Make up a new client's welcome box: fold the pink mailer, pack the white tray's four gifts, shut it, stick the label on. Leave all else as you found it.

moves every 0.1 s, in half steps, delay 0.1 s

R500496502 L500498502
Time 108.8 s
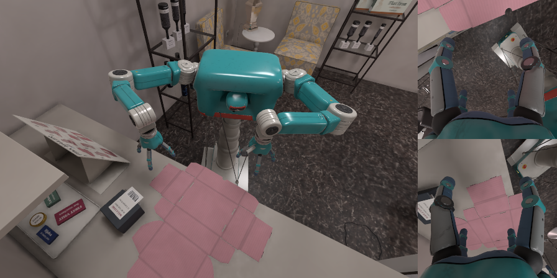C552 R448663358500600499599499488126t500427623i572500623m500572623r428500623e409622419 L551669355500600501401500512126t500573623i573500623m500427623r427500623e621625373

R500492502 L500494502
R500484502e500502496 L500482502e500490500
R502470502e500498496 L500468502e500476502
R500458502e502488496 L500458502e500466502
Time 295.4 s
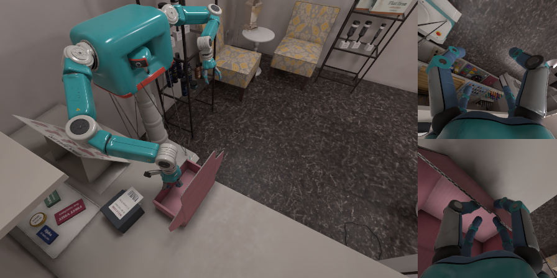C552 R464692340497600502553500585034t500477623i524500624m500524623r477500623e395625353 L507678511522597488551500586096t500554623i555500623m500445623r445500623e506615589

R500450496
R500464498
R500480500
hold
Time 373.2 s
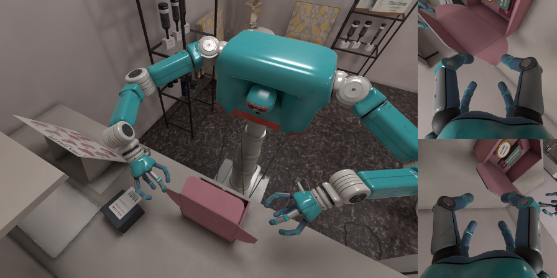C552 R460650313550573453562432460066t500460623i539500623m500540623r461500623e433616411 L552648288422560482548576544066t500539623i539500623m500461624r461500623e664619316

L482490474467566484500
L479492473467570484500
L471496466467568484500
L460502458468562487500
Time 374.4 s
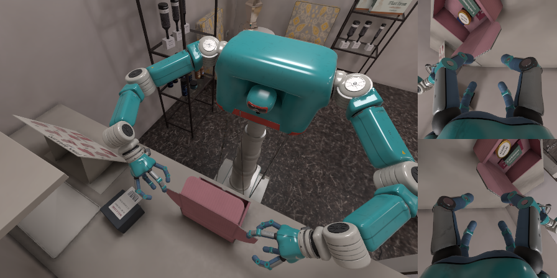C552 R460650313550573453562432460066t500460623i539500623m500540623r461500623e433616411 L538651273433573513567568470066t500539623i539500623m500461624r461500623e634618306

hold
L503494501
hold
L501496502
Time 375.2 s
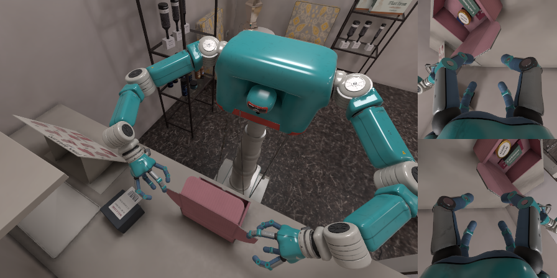C552 R460650313549573453562432460066t500460623i539500623m500540623r461500623e433616411 L538651273433573513567568470066t500539623i539500623m500461624r461500623e634618306

R523532492502516499500t500505500i495500500m500495500r505500500 L480532509504490498500t500495500i495500500r505500500
R521532489501512497500t500505500i495500500m500495500r505500500 L479530511503490501500t500495500i495500500m500506500r505500500
R519532490503516494500t500502500i498500500m500498500r502500500 L481530510505486502500t500496499i495500499m500506499r505500499
R514526493505524488500t500507498i491500498m500491498r509500498 L486524507511478503500t500490497i486500496m500514496r514500496
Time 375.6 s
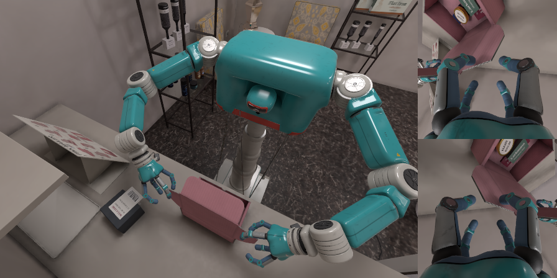C552 R465658311545573448556432453057t500465623i535500623m500535623r465500623e433620411 L534659274432573510570568478056t500535623i535500623m500466624r465500623e632621306

R508514498505534484500t500501500i498500500m500498500r502500500 L495514507518466504500t500497499i495500499m500505499r505500499
R502506504507542483500t500505499i494500499m500494499r506500499 L503506505521458505500t500502501i502500501m500497501r498500501e524502503
R499500507507534487500t500498501i502500501m500502501r498500501 L506500503517462502500i506500502
R502498508506526490500i502500501 L508500507513466500500t500504502i505500502m500495501
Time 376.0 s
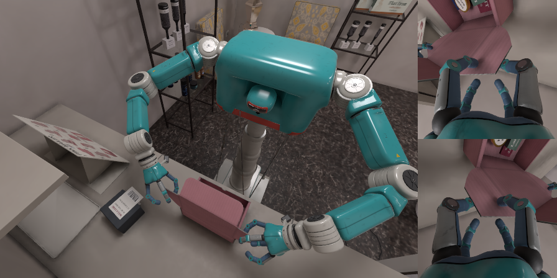C552 R466661310540571442537430439049t500469623i531500623m500531622r469500623e433622413 L532662275429571502571571501045t500530622i530500622m500472622r471500622e634623307

R505498513508536489500i503500501 L509500513514460497500t500503501i503500501
R509500520511550487500t500498500 L514500518519448497500
R510500524514560484500t500498500 L515500524522440500500
R515500524512564480500t500498500 L512500527523438501500
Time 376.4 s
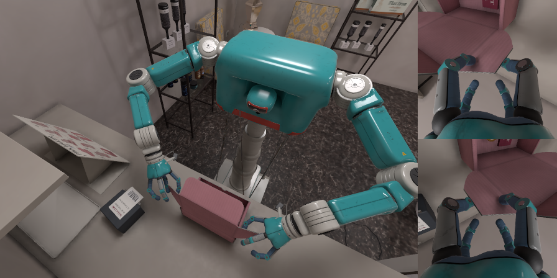C552 R466662313527572436508433427051t500468623i535500624m500533623r468500623e431620417 L535662277433573486565567535052t500533623i536500624m500467623r468500623e639621307

R518500522509564479500i498500499 L508500528524438503500t500502500i498500499
R520500521507562478500 L505500527523438506500
R521500518504560478500t500498501i497500499 L503500528523438508500i497500499
R522498516502558478500i496500499e514528488 L501500527519442510500i496500499
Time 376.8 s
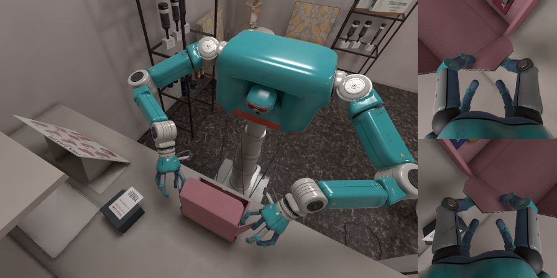C552 R469662318508574434465440428052t500467623i536500624m500533623r467500623e431623418 L537663282441575470540560570053t500533623i537500624m500467623r467500623e640624308

R523498510500554482500i495500499e517528482 L497498524515446512500
R523500508498550483500t500497500e523532479 L496498522514450513500i495500499
R522500507496546484500i494500499 L495500521511454512500i494500499
R519498506495542487500i493500499 L494500519508458511500i493500499
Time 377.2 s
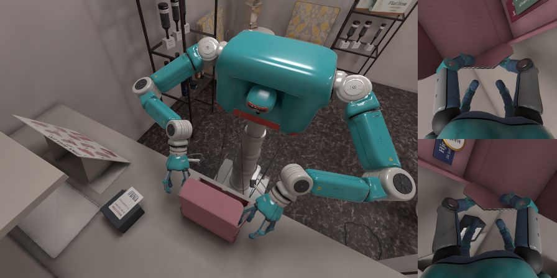C552 R474663320493574433433447448052t500467623i537500624m500533623r467500623e435630415 L536664287449574456505553585052t500533623i537500624m500467623r467500623e636631310

R518498504494534489500i492500498 L492498515506466511500i492500499
R514500504494524494500i491500498 L496498514503476510500i491500498
R511504512488514502500 L504504516492486511500t500503501i490500498
R512508523476506510500i490500498 L511508521480494513500i489500497
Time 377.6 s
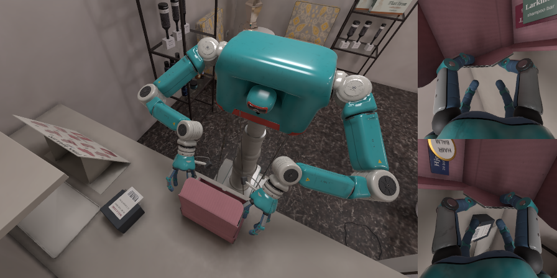C552 R477663320483572433421449466052t500468623i537500624m500533623r467500623e440635411 L535664290454572448483551585052t500532623i538500624m500467623r467500623e630637312

R515516533465500516500i489500498 L518516529468498517500i488500497e536538526
R517522536460500519500t500496501 L520522534460500523500i487500497e542550537
R520530537458500522500i487500497 L521530536457500525500t500504501i486500497e544562549
R521534536454500524500e524562558 L522534534455498526500i486500496e540566558
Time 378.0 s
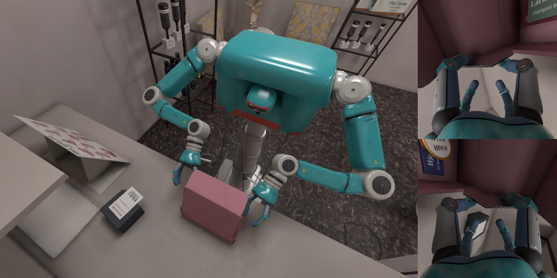C552 R480667326474550418428433482052t500468623i537500624m500533623r467500623e441644419 L538668296446550432475567570052t500532623i538500624m500467623r467500623e636645317

R517536532455500522500i486500496e528558558 L518534529457498525500i485500496
R515536528458500520500i485500496e530554552 L516536526460500523500i484500496
R511528521468500517500i484500496 L512528519468500517500i483500496
R507520514480500513500 L508520511477500508500t500509500i487500496m500496500r495500500
